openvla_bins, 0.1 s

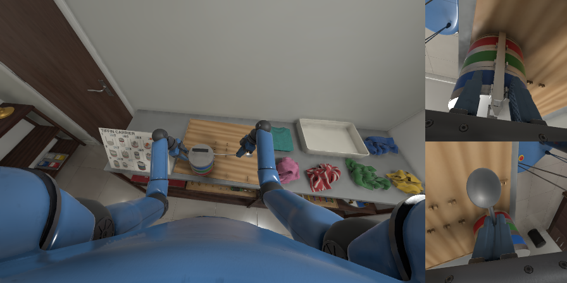R 156 78 849, -43 66 62, -4 67 -74, 5. L -162 84 873, 43 50 75, 1 -84 55, 40. Base. Camera 940, 0 -55 -84

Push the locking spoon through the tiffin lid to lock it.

127 128 128 128 128 128 0 128 128 128 128 128 128 108 128 128 128
